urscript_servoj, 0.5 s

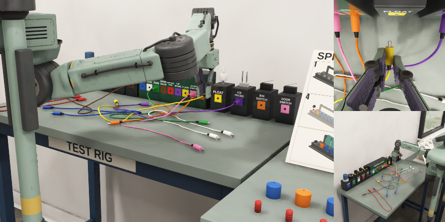R joints 61 100 -78 92 99 -95 25, 771 -122 83, 12 3 -99, 14 -99 -1, 11. Torso joints 619. Base. Camera -339 -953 394, 72 65 -26, 67 -74 1
servoj([1.0633, 1.7534, -1.3647, 1.6037, 1.7195, -1.6512, 0.4334])
rq_move(231)
set_torso([0.619])
set_base([0.000, 0.000, 0.0000])

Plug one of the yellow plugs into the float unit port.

servoj([1.0254, 1.7233, -1.4003, 1.5362, 1.6712, -1.6247, 0.3956])
rq_move(254)
